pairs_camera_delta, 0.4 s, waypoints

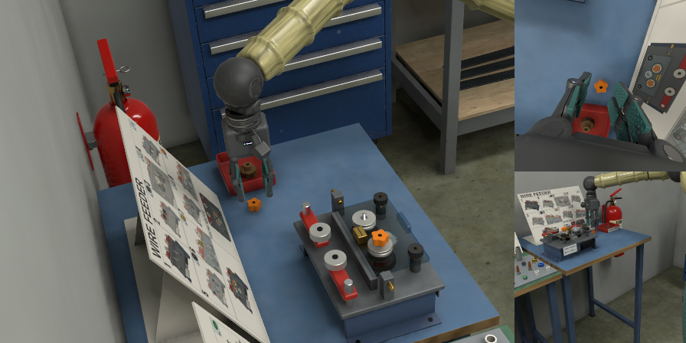R -8 25 1516, 11 79 61, -98 17 -4, 41. Camera 1009, -11 -79 -61

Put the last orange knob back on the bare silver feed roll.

position x=-4 y=+6 z=+11 rotation rx=-0.5 ry=-4.4 rz=-2.8
